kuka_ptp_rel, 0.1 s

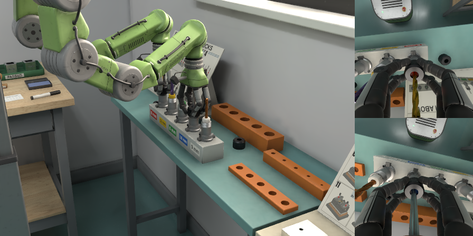R joints -20 2 44 66 123 144 39, 506 -46 130, 1 0 -100, -24 97 0, 17, tips 18 -16 146, 18 17 146, -18 18 145, -18 -18 146. L joints 0 -7 52 67 56 -143 -41, 505 199 129, 1 0 -100, 13 99 0, 11, tips 20 13 144, 18 -14 145, -18 -18 145, -18 19 145. Torso joints 840. Base. Camera -124 -1180 655, 41 82 -39, 89 -45 -1

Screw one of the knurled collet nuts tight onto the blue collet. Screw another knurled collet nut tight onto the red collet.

R: PTP_REL {A1 -0.06, A2 0.99, A3 -2.20, A4 1.75, A5 -1.04, A6 1.25, A7 11.21}
R: GRIP(2.2)
L: PTP_REL {A1 -0.01, A2 0.73, A3 -1.80, A4 1.63, A5 0.77, A6 -1.08, A7 -11.35}
L: GRIP(0.0)
